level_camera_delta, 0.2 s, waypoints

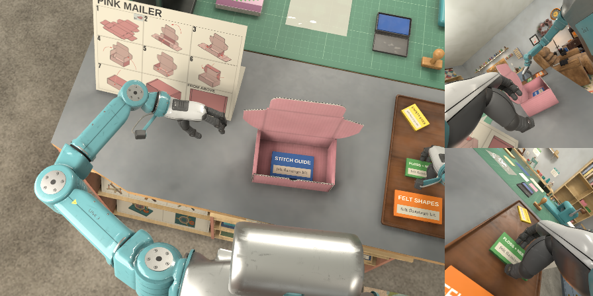R 582 1263 449, 0 100 0, 19 0 98, 50, tips 15 15 124, 21 80 125, 4 80 125. L -23 1148 511, 49 85 -18, -87 50 -4, 55, tips 15 -12 125, 21 -82 126, 4 -81 125. Base. Camera 1283, 1 93 38, 100 -1 0

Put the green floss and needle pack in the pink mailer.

R490460500499500500485t501513498i500491499m500494499 L500501500500500500501t500500500i500500500m500501500 B499500500
